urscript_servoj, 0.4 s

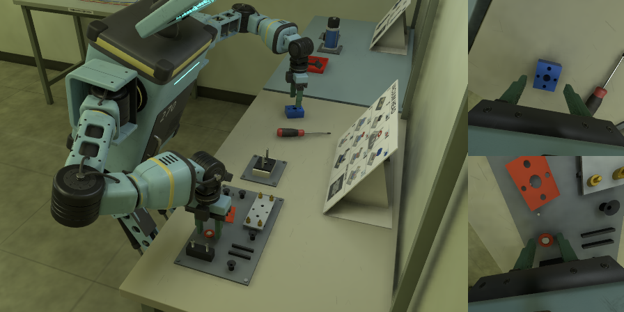R joints 105 72 -100 133 76 -78 -26, 347 -304 27, 1 1 -100, 100 -2 1, 43. L joints 108 83 -93 114 87 -83 60, 396 445 70, -1 0 -100, 47 -88 0, 74. Torso joints 440. Base. Camera 694 -1068 856, -28 77 -57, 94 35 1
servoj([1.8342, 1.2583, -1.7506, 2.3242, 1.3254, -1.3650, -0.4599]) # right
rq_move(156) # right
servoj([1.8854, 1.4534, -1.6249, 1.9960, 1.5106, -1.4531, 1.0401]) # left
rq_move(83) # left
set_torso([0.440])
set_base([0.000, 0.000, 0.0000])

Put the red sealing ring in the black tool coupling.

servoj([1.8341, 1.2552, -1.7501, 2.3210, 1.3306, -1.3691, -0.4608]) # right
rq_move(255) # right
set_base([0.000, 0.000, -0.0002])
